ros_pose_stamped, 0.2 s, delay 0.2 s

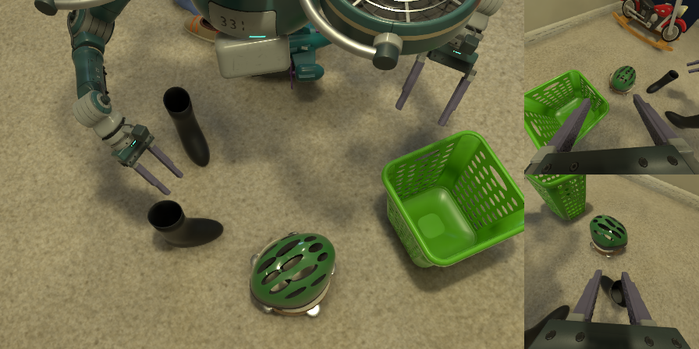R 357 -131 313, 23 61 -76, 95 -31 4, 36. L 158 357 444, 68 -23 -70, -6 -96 26, 80. Camera 726 217 1344, -38 -14 -92, -23 97 -5
right_pose: {position: {x: 0.3573, y: -0.1306, z: 0.3127}, orientation: {x: -0.756, y: -0.555, z: -0.291, w: 0.188}}
right_gripper: {position: 0.0362}
left_pose: {position: {x: 0.1576, y: 0.3566, z: 0.4437}, orientation: {x: 0.922, y: 0.018, z: 0.364, w: 0.131}}
left_gripper: {position: 0.0800}

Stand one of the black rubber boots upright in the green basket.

right_pose: {position: {x: 0.3659, y: -0.1474, z: 0.2415}, orientation: {x: -0.772, y: -0.537, z: -0.293, w: 0.173}}
left_pose: {position: {x: 0.1579, y: 0.3569, z: 0.4435}, orientation: {x: 0.922, y: 0.018, z: 0.364, w: 0.131}}
